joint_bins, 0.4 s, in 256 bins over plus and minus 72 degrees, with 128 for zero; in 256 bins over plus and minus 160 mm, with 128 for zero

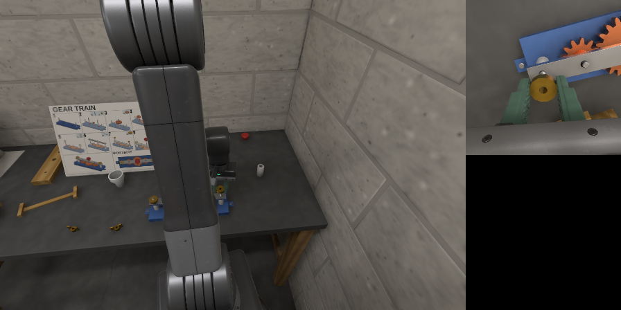R joints 8 27 117 0 36 -168, 369 -108 102, 0 0 -100, 34 94 0, 28. Torso joints 458. Base. Camera -90 -23 705, 70 -20 -69, -27 -96 0

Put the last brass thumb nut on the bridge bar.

128 131 129 128 124 128 0 128 128 128 128
